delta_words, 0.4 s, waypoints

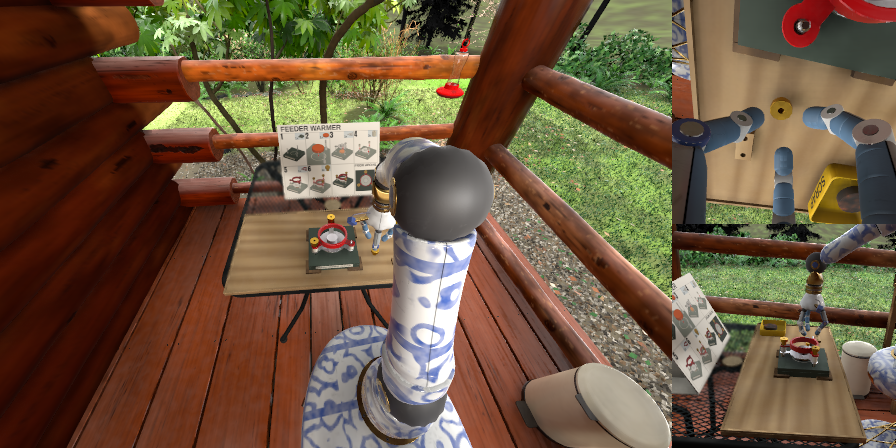R 130 563 461, 0 100 1, 23 -1 97, 39, tips 0 -28 146, 24 13 146, -24 13 146. Camera 1379, 0 73 69, 100 0 0

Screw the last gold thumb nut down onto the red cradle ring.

R right 3 down 31 near 2 ccw 19t500500500i500500500m500500500
